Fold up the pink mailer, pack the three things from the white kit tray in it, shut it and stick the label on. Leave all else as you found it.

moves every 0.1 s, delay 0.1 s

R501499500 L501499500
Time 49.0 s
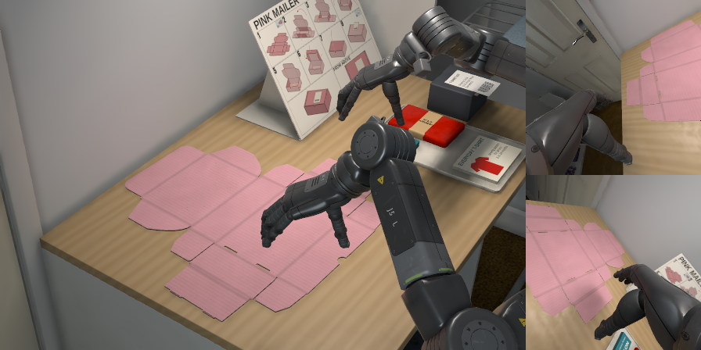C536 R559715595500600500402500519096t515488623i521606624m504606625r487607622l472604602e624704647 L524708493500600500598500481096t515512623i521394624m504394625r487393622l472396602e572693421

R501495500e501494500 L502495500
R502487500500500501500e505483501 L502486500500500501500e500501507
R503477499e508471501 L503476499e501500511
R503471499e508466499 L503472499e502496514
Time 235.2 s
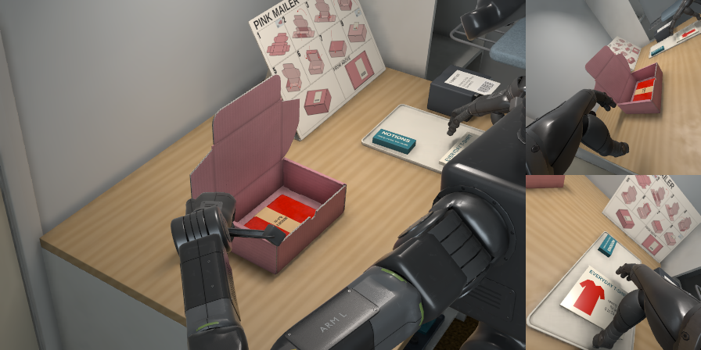C536 R625749624500600500417500556096t515479618i521615619m504616620r487616616l472613596e700658576 L490717503500594534498534406073t515498625i524410626m507409625r490460566l479461560e502679388

hold
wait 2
L498500500
hold
hold
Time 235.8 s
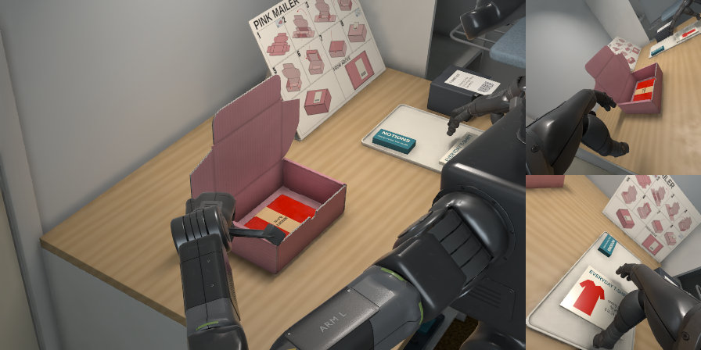C536 R625749624500600500417500556096t515479618i521615619m504616620r487616616l472613596e700658576 L489718503500594534498534406073t515498625i524410626m507409625r490460566l479461560e502679388

hold
R499508501
R498516501
R497521501500501500500
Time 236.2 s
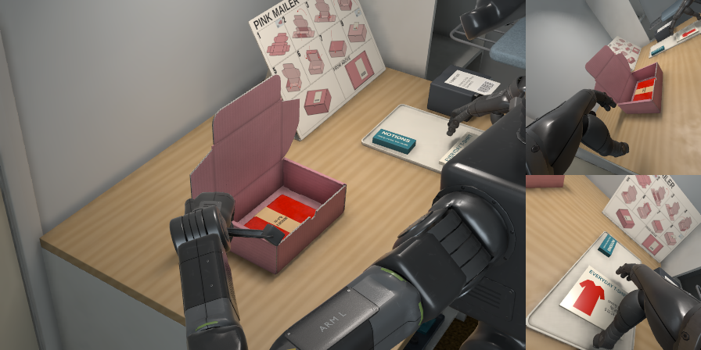C536 R625750624500600500417500556096t515479618i521615619m504616620r487616616l472613596e700658577 L489718503500594534498534406073t515498625i524410626m507409625r490460566l479461560e502679388

R497520501
R498513501
hold
hold
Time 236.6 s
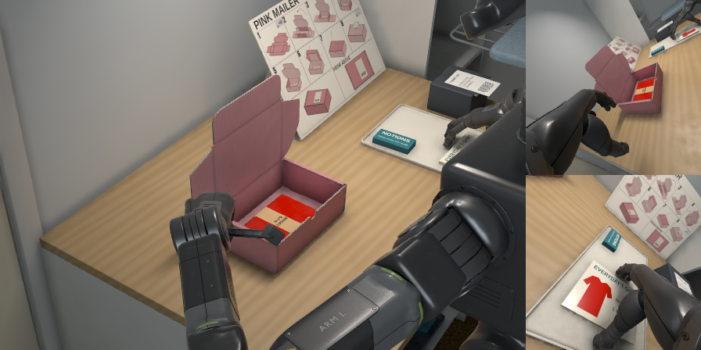C536 R624757625499600500418500557096t515479618i521615619m504616620r487616616l472613596e698662580 L489718503501594534498534406073t515498625i524410626m507409625r490460566l479461560e502679388

R500500500500500500500t500502501i500499501m500497502r500499501l500498502
Rt500504503i500496503m500495503r500496503l500496503
Rm500494503l500496503
Ri500495503m500493503r500495503l500494504
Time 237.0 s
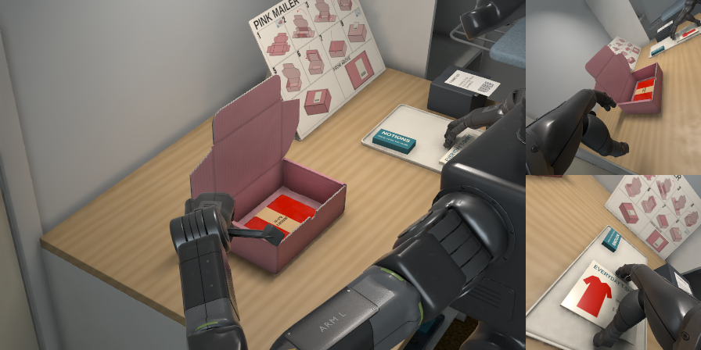C536 R625757625499600501418499557096t515481619i521613620m504615621r487614618l472609599e698662580 L489718503501594534498534406073t515498625i524410626m507409625r490460566l479461560e502679388

Rt500505503i500494503m500493503r500495503l500493504
Rt500506503i500494503m500493503r500495503
Rt500507503i500495502m500493503r500495502l500496502 L500499501
Rt500509503i500495502m500492503r500494501l499495503
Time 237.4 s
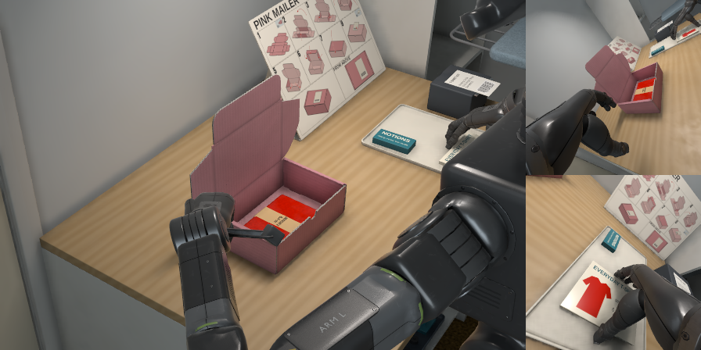C536 R624757625499600501418498557096t515483621i521607624m504613623r487608621l473599605e698662580 L489718503501594534498534406073t515498625i524410626m507409625r490460566l479461560e502679388

Rm500492502r500495500l499494503
Rt500503501i500501500m500492502r500496500
Rr500501500l500497501
Rl500496501
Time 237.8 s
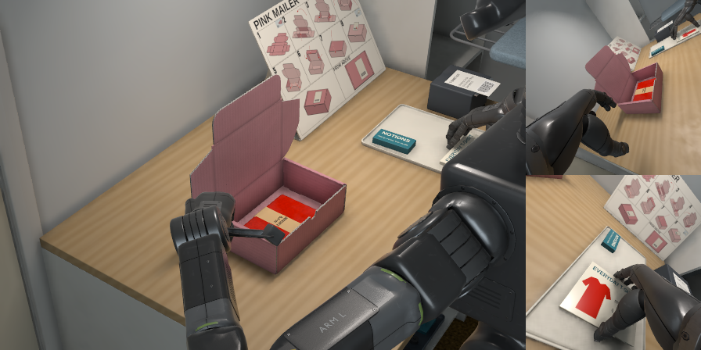C536 R624757625498600501418498557096t515485622i521605624m504610624r487604622l472591608e698662580 L489717503501594534498534406073t515498625i524410626m507409625r490460566l479461560e502679388

Rm500493501l500494501
Rl500493501
Rl500494500
Rm500499501l500496500
Rt500510503i500496502m500498501l500518495
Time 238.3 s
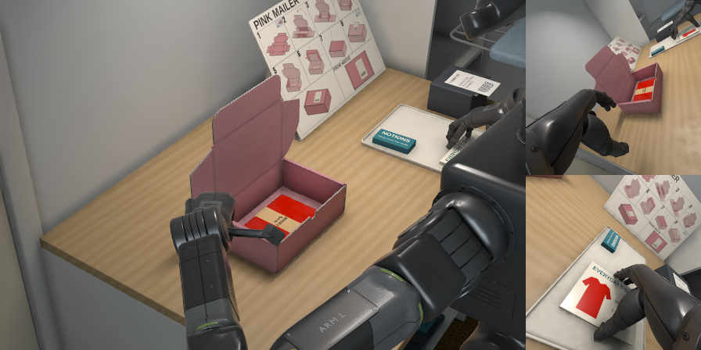C536 R624757625498600501418498557096t515485622i521606624m504609624r487605622l473583609e698662580 L489717503501594534498534406073t515498625i524410626m507409625r490460566l479461560e502679388

Rt500518505i500492503m500496501r500498500
Rt500523505i500488503m500493501 L499500501
Rr500497501
R500503500t500522504i499488503m500493501r500497501l499500500
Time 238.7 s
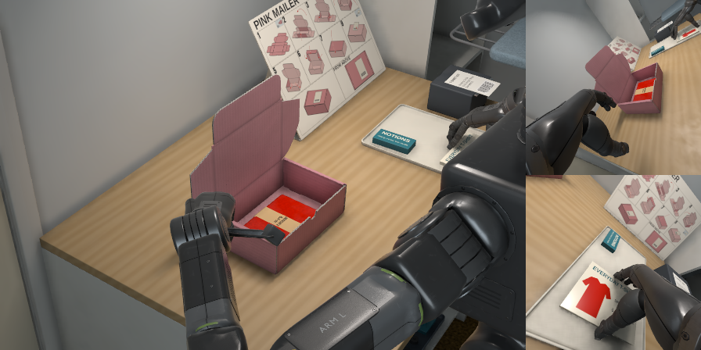C536 R624756625499600501418498557096t515488623i521604625m504606624r487604622l473601604e698662580 L489717503500594534498534406073t515498625i524410626m507409625r490460566l479461560e502680388

R500499500m500496501r500497501l500499501
R500493500
R500482500e507495491
R499472500e508491488
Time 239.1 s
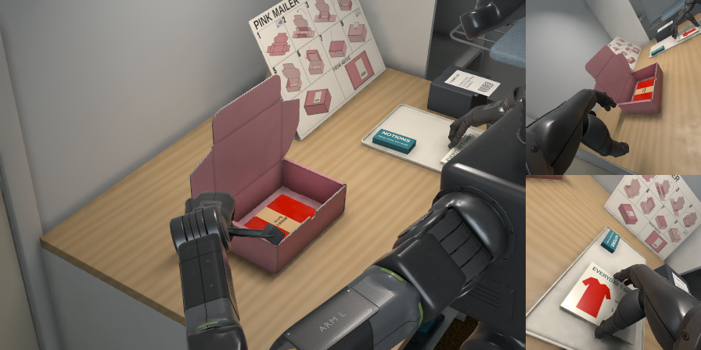C536 R625755625499600500418499557096t515489623i521603625m504604625r487603622l472600605e698661580 L489718503501594534498534406073t515498625i524410626m507409625r490460566l479461560e502680388

R499463500e509488485
R499461499500500500500
R499472500
R499488500
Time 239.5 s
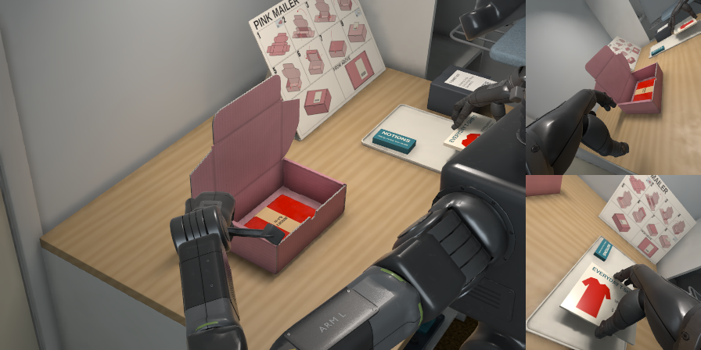C536 R625740625499600501418499557096t515489623i521603625m504604625r487603622l472600605e702656573 L489717503501594534498534406073t515498625i524410626m507409625r490460566l479461560e502680388

hold
hold
hold
R480495489
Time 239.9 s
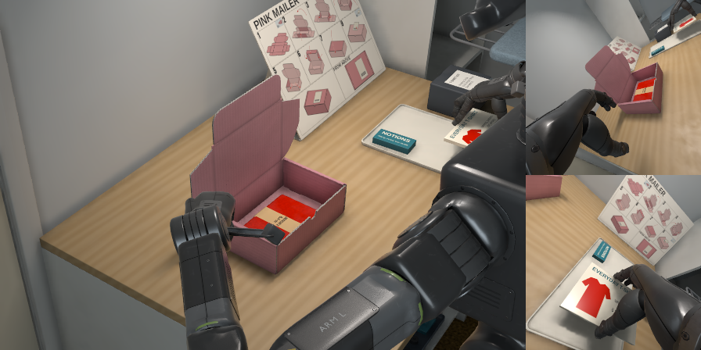C536 R625740625499600500418499557096t515489623i521603625m504604625r487603622l472600605e702656573 L489717503500594534498534406073t515498625i524410626m507409625r490460566l479461560e502680388

R461491478
R449489471
R448489471500501500500
R448489472
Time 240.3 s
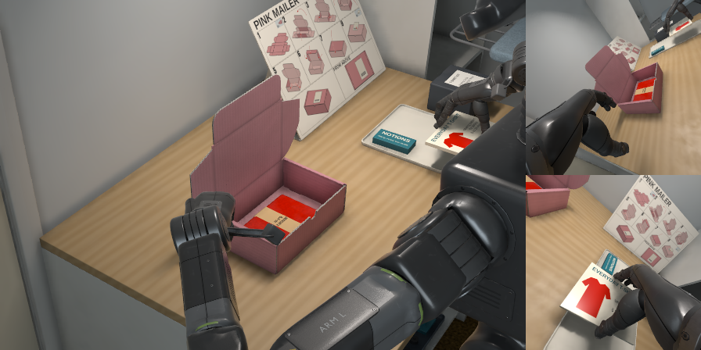C536 R610737616499600500418499557096t515489623i521603625m504604625r487603622l472600605e700659577 L489717503500594534498534406073t515498625i524410626m507409625r490460566l479461560e502680388

R449489472
R449489471
R449489471t502521504i500489503m499499500
R449489472
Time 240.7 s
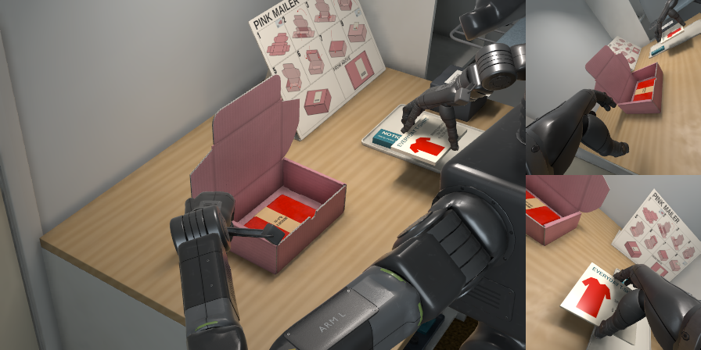C536 R590733605499600500419499558096t515489623i521603625m504604625r487603622l472600605e691669589 L489717503500594534498534406073t515498625i524410626m507409625r490460566l479461560e502680388

R449490473e446531532
R449492472e440526530
R450495471
R450498469500501499500t499520504i500488503
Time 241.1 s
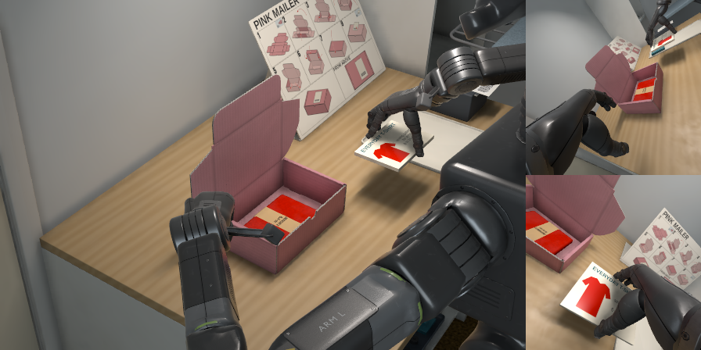C536 R570729593499600500419499558096t516489623i521604625m503604625r487603622l472600605e670681601 L489718503500594534498534406073t515498625i524410626m507409625r490460566l479461560e502679388

R450501470
R450503471
R450503470
R450503470e434513495
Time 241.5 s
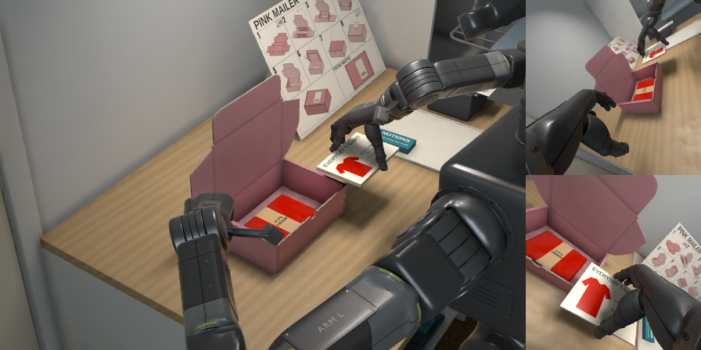C536 R550730581500600500419500559096t515489623i521603625m503604625r487603622l472600605e642691607 L489718503501594534498534406073t515498625i524410626m507409625r490460566l479461560e502680388

R450503470e436509491
R450503471e438507486
R451503471e441507482
R450502471e444505479
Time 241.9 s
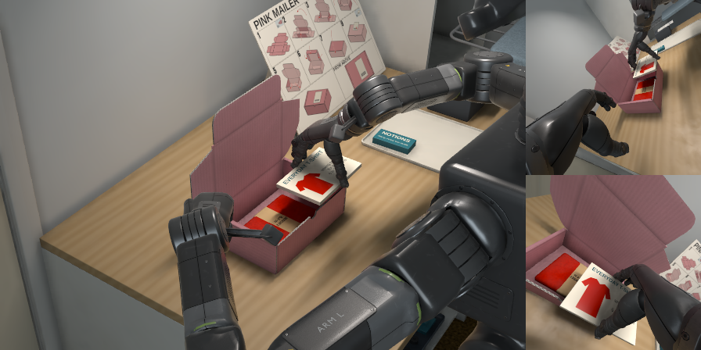C536 R530732569501600500419500559096t515489623i521603625m503604625r487603622l472600605e616695603 L489718503501594534498534406073t515498625i524410626m507409625r490460566l479461560e502680388

R454503473m501498501r500497501e450503477
R470501482e468501484
R489499493500501501500
hold
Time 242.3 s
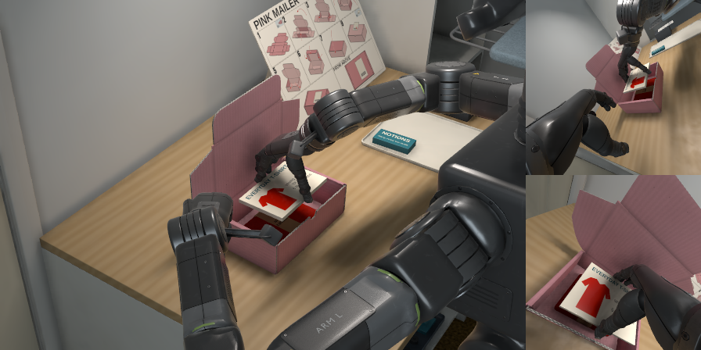C536 R515733560501600500419500559096t515489623i521603625m504604625r487603622l472600605e596697594 L489718503501594534498534406073t515498625i524410626m507409625r490460566l479461560e502680388

R503499501499500501500
hold
hold
R498507502
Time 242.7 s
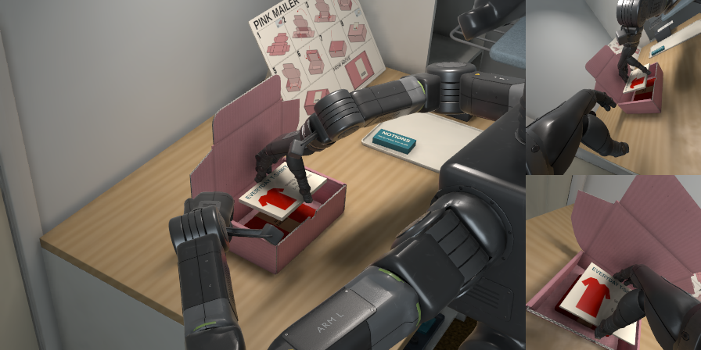C536 R515733560500600500419500559096t515489623i521603625m504604626r487603622l472600605e597697594 L489718503501594534498534406073t515498625i524410626m507409625r490460566l479461560e502680388

R496516504
R498524504
R500527502
R501528501
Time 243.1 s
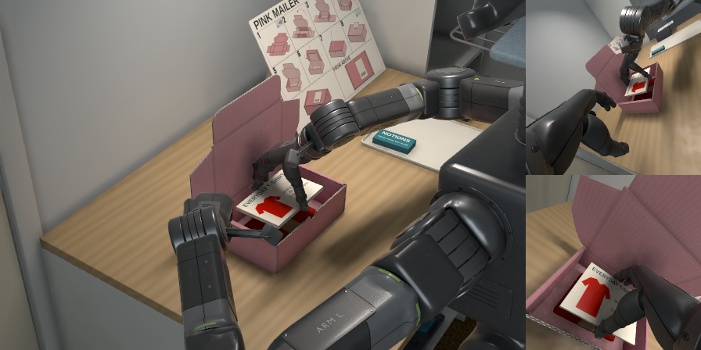C536 R514742561500600500419500559096t515489623i521603625m504604626r487603622l472600605e598701593 L489718503501594534498534406073t515498625i524410626m507409625r490460566l479461560e502680388

R501526500
R501521500e502507497
R502515500t500515503i500492502m500499499r500498500
R501506501t500505502i500497501m500499500r500499500
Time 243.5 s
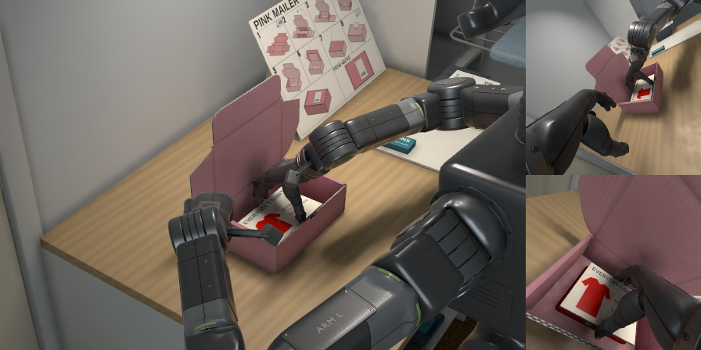C536 R513750561500600500419500559096t515489623i521603625m504604626r487603622l472600605e599705592 L489718503501594534498534406073t515498625i524410626m507409625r490460566l479461560e502680388

R502502500t500499500i500501500m500501500r500501500
Rt500499500i500502500r500502500l500501499
Rt500499500i500502500m500502500r500503500l500502499
Rt500499499i500502499m500503499r500503499l500503499
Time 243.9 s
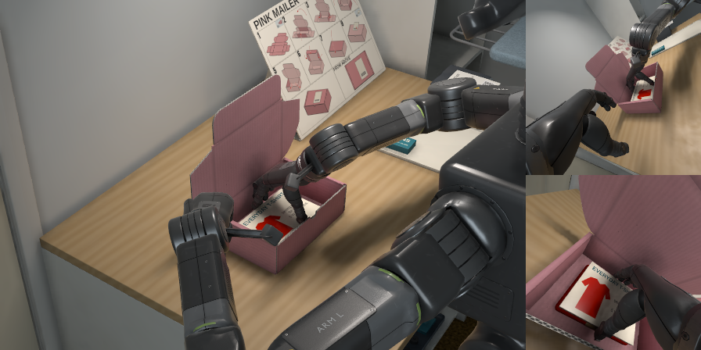C536 R514751561499600500419500559096t515486622i521605625m504605625r487605622l473600605e600705592 L489718503501594534498534406073t515498625i524410626m507409625r490460566l479461560e502679388

Rt500497498i500503498m500504498r500503499l500503499
Rm500503499r500502499
R501497500t500498499i500502499r500501499l500503498
R501486499m500501500r500502499l499505497
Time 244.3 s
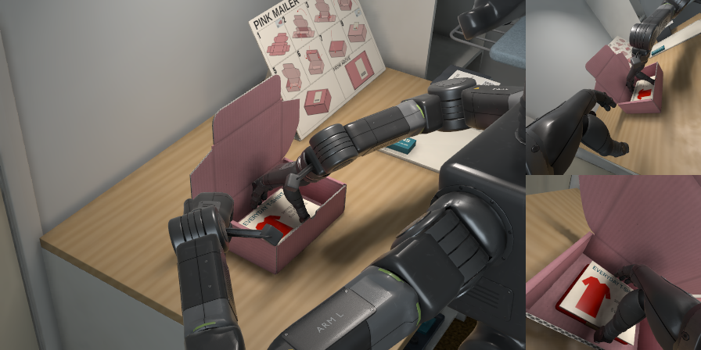C536 R514752561500600500419500559096t515484621i521608623m504609624r487608621l473603603e600705592 L489718503501594534498534406073t515498625i524410626m507409625r490460566l479461560e502680388

R501473499i500501500
R502462499
R505459500t500503501i500498501m500496501r501497501l500496502
R514465506500495500500t500508503i500492503m500491501r501491501l500492505e508481512
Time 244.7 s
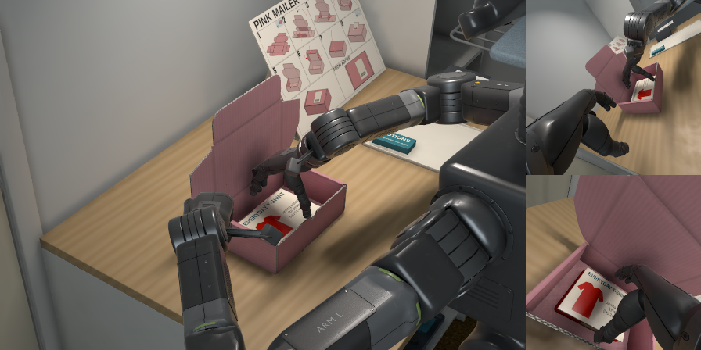C536 R514741561500600500419500559096t515484621i521609623m504610624r487609620l472608600e599702593 L489718503501594534498534406073t515498625i524410626m507409625r490460566l479461560e502679388

R522475513500489500500t500511503i500488502m500488501r500488501l500490505
R528486523500484500500i500490502m500489501r500489500l500494503
R530492529500481500500t500506501i500492500m500488500r500488500l501496502
R531496532500479500500i500490500m500488500r500488500l500500501
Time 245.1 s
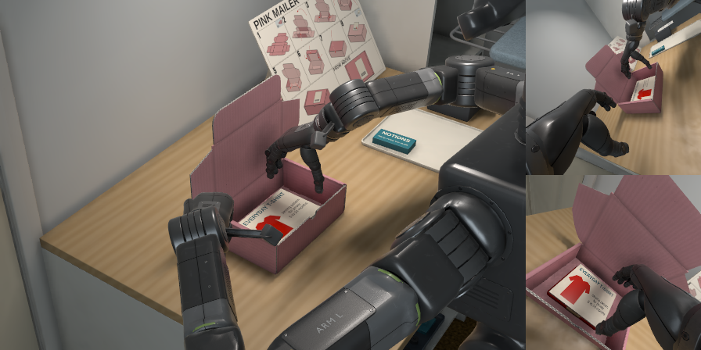C536 R522732567500600500411500546087t515495624i521597625m504596625r488596621l472597606e607696600 L489718503501594534498534406073t515498625i524410626m507409625r490460566l479461560e502680388

R531497531500479500500t500505500i500489500m500494500r500494500
R530497531500480500500t500510500i500494500m500495500r500495500l500495502
R530496531500480500500t500504500i500499500m500499500r500498500l500494502
R531497532500480500500t500506501i500496500m500496500l500493502e546486504
